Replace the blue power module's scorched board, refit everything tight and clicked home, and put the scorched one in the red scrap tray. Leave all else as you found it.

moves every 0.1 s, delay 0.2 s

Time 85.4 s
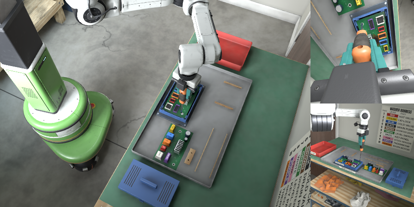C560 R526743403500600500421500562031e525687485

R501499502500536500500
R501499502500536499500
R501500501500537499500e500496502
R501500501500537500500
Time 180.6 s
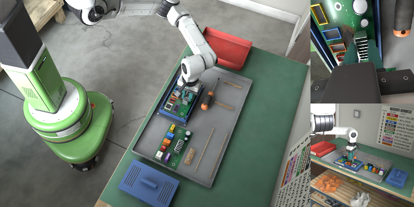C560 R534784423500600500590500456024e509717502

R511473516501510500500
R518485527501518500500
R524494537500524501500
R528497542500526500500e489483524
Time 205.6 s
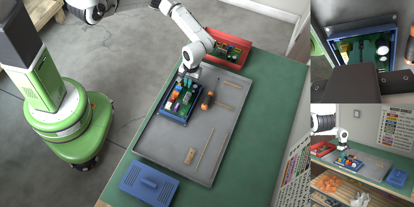C560 R536787443500600500590500456008e499716516

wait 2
R500501499
R500502499
R499505500
R499507500
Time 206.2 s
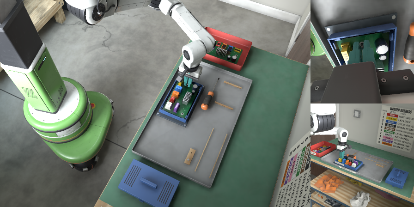C560 R536786443500600500590500456008e499716516

R500505500
hold
hold
hold
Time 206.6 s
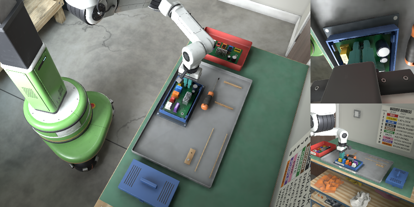C560 R536788443500600500590500456008e498717516

R500500500
R500501500500500500515
R500501500500500500508
hold
hold
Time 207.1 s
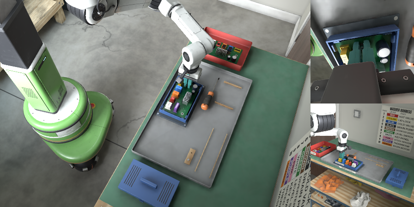C560 R536789443500600500590500456008e498717516

hold
hold
R500497500
R500482499
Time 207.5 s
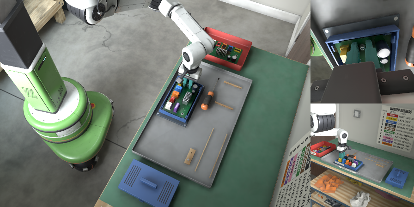C560 R536789443500600500590500456016e498718516

R499467497e507483503
R499470490e511484498
R499482481e514493489
R498493465500500500500e520501476
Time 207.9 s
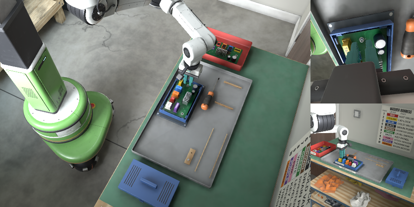C560 R536780443500600500590500456016e499714516

R498497452e526505463
R497500444e528506455
R497500443e527504452
R497500443
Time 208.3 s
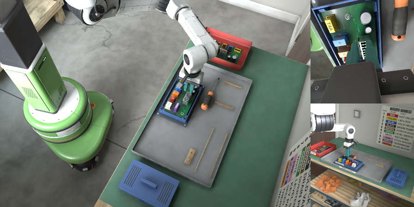C560 R535777426500600500590500456016e508713507

R497500443
R497499443
R497499443e515499447
R497500444e512497447
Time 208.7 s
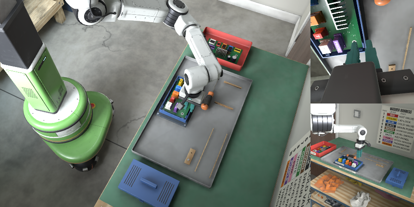C560 R534777402499600500590501456016e518715486

R498500444e508497446
R497500443e505497445
R497499443e502495445
R498500444e498495445
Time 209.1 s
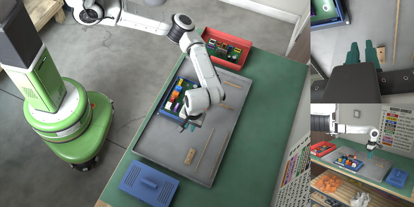C560 R533777379499600500590501456016e523715463

R498501447499501499500e494495448
R498508462e493499462
R499514479
R501522492
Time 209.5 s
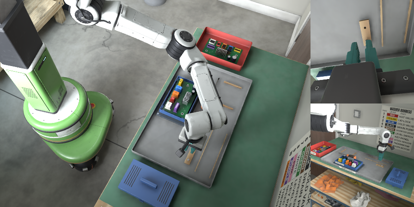C560 R532778356500600500590500456016e522713440

R501524497
R501517500500500500500
R500506501
hold
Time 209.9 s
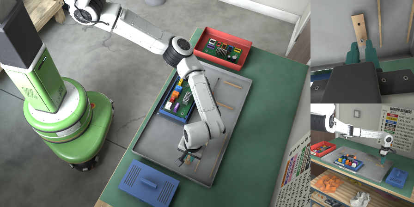C560 R532787352500600500590500456016e519716433

hold
hold
R500504500
R500509500
R499513500
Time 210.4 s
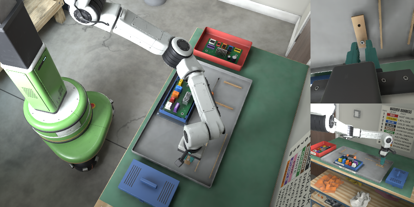C560 R532787352500600500590500455016e519717433

R499513500
R500509500
hold
hold
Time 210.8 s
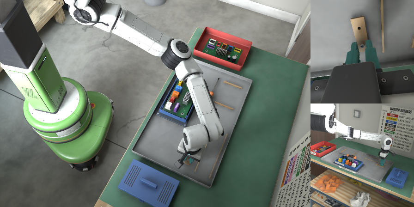C560 R532792352500600500590500455016e518719432

R500499501500500500484
hold
R500500500
hold
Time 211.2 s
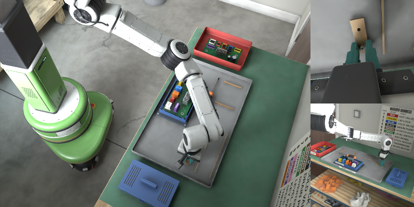C560 R532793352500600500590500455016e517719432

hold
hold
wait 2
R499483500
R499466500e510482505
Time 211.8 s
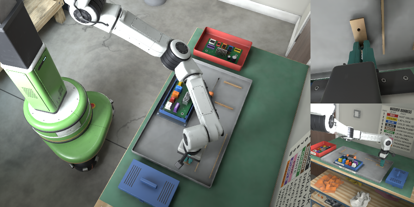C560 R532793352500600500590500455008e517719432

R500458502
R500464506
R498475515
R497487525
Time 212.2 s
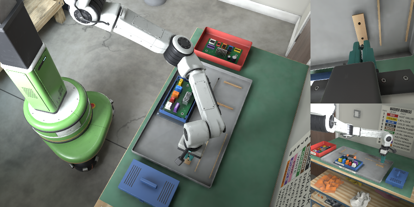C560 R532782353500600500590500455008e520714434

R497495537
R497499546e504504546
R496500550e502503550
R495500551e498505550
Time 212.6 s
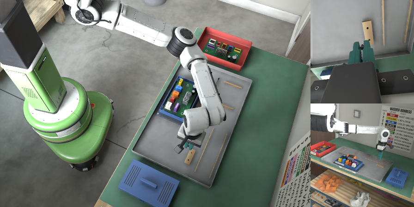C560 R531775363500600500590500456008e523713445

R495500551e495505550
R496500551501499500500e493503550
R496500551e490502549
R496502548e488501547
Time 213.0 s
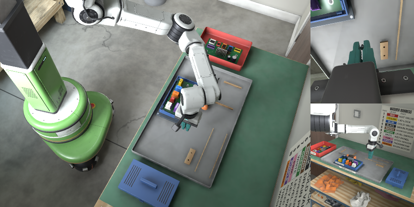C560 R529775384500600499590500455008e522715466

R497507536
R498514522
R499521509
R500524503
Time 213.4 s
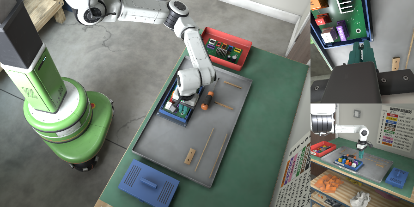C560 R528776403500600500590500456008e518716485

R500517500
hold
hold
hold
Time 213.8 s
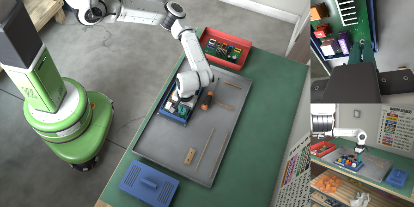C560 R528785405500600500590500456008e515720487

R500500501
R500502501
R500507500
R500511500e499502499
R500508500
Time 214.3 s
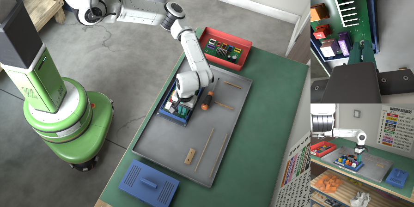C560 R528785405500600500590500456008e515721487

hold
hold
R499500500
hold
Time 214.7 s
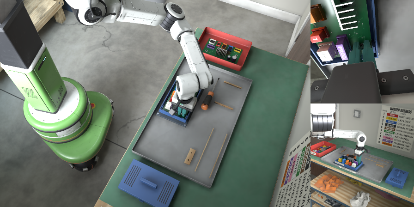C560 R528788405500600500590500456008e515721486

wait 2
R500501500500501501515
R500501500500501501508
R500500500500500500500
hold
R500497500
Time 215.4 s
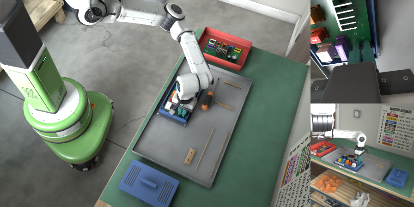C560 R528789405500600500590500456008e515721486

R502483500
R502469501
R507470504
R515481507500500500528e504487506
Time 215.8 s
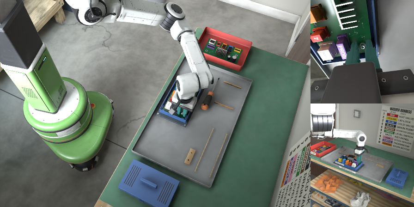C560 R528786405500600500590500456016e515721487

R529492514e502488509
R541497520e501489510
R547499523e500492509
R546500523e501492506
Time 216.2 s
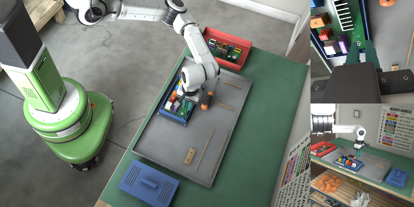C560 R534777409500600500590500456016e517715489

R539503520e501494503
R529507515e501498500
R516517508e499506497
R507524503e497511496
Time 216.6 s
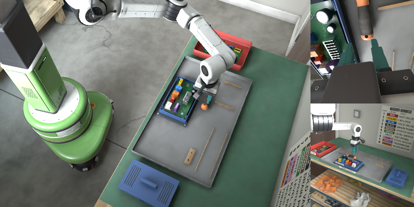C560 R553778418500600500590500456041e517712492

R502518501e498508497
R500507500
hold
hold
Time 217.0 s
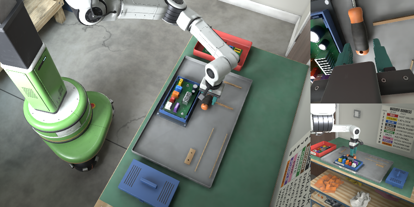C560 R558785420500600500590500456044e516715491

hold
R497499499500501500500
R495500498500502500500
R495507498500502500500
R498514499
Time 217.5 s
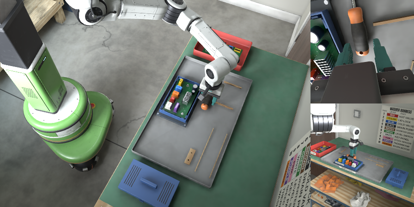C560 R557785420500600500589500455044e516715491

R499520500
R500521500
R500515500
hold
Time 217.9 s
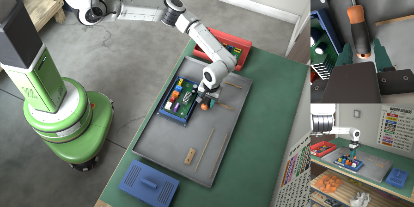C560 R556791419500600500589500454044e515718490

hold
R499499500500500500460
R500499500500500500460
R500500500500500500460
hold
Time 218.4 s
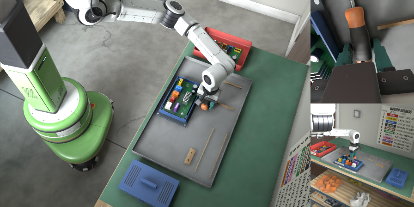C560 R556794419500600500589500454044e514720489

R499500500500500500460
R500499500500500500466
hold
hold
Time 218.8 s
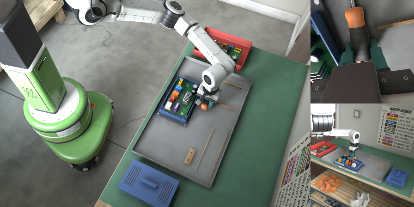C560 R556795419500600500589500454033e514720489

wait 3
R499481500e504489504
R499464499e506481507
R496460497499500501500e505482507
R490467490497500502500e503489504
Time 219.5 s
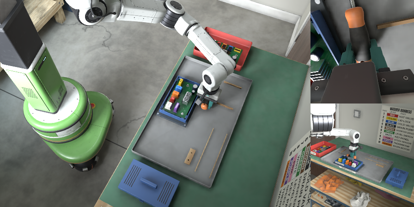C560 R556792419500600500589500454033e515718490

R480473478492500504500e500498502
R468477467488500506500e496508501
R462479461486499507500e494514499
R461479460485499508500e494516496
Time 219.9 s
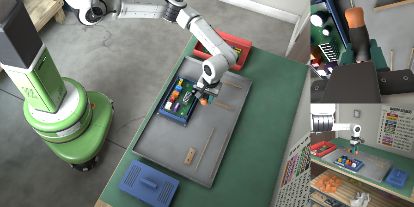C560 R552777415497600494589500454033e516713492

R461479459485500508500e494517495
R461479459485500508500e493519493
R461479459485500508500e493519491
R461479460485499508500e493520489
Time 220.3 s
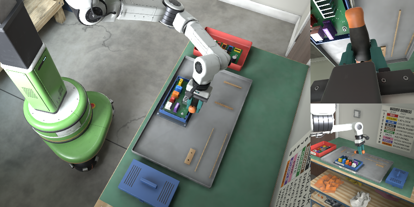C560 R536769398487596474589500455033e514720491

R461479460485499507500e492521488
R462479461485499507500e491521486
R465481464486500507500e490521486
R470488470487500507500e489521488
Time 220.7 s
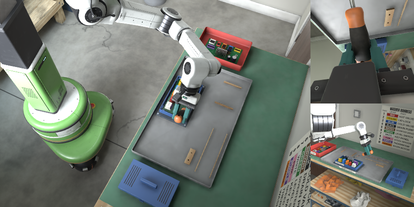C560 R519760381477586454590500456033e511728486

R482505482492500504500
R493520494
R500518503499500500500
R503508507501500500500
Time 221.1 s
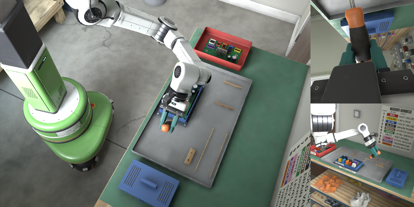C560 R507756369470574440590500456033e507736481

R506496512506500497500
R507489515510500495500
R509487519513500493500
R509487519514500493500
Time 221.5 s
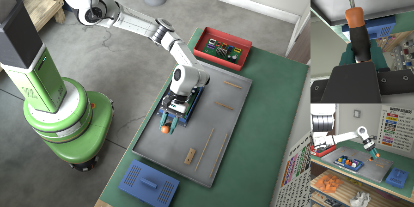C560 R508760371471576441590500456033e505738483

R509488519514500494500e521467500
R509489519514500494500e520467499
R511491521514500493500e517469499
R512491523516500492500e517468497
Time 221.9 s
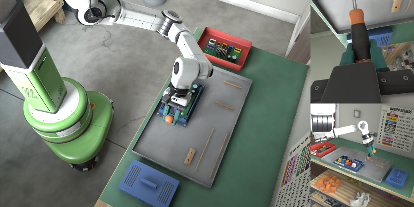C560 R511755378478587456590500456031e513726483

R511493523515500493500e514470497
R510494522515500493500
R511495523515500492500
R511495522514500493500
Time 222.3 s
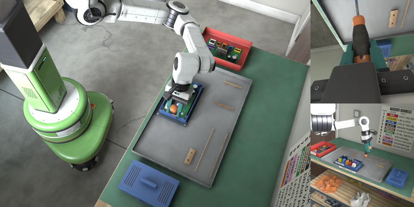C560 R516751387486595473590500456032e519714483

R512497523514500493500
R511498522514500493500
R507498514510500495500
R502497505
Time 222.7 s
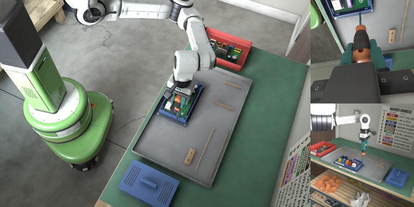C560 R520750396496600491590500456032e523705483

R499490500
R499482498e505487495
R502484501501503500500e504486500
R507490507500507500500
